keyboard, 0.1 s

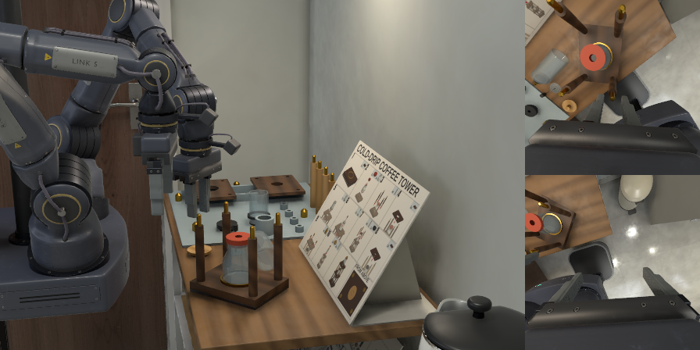R -178 419 1285, 0 100 0, -1 0 -100, 110. L -138 523 1524, 0 100 0, -55 0 -84, 31. Base. Camera 712, 0 28 96, 100 1 0

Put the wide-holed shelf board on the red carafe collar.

L> d1 r10 w8 e1 z3
